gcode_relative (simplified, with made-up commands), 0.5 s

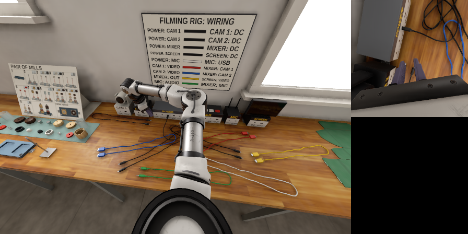R 787 235 948, 15 -32 -93, -90 -44 0, 23. Base. Camera 251 10 1460, 71 8 -70, 12 -99 0

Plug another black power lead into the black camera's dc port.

G91 G1 X-11.9 Y43.3 Z-9.1 A0.5 B-0.2 C-26.2 S22.6
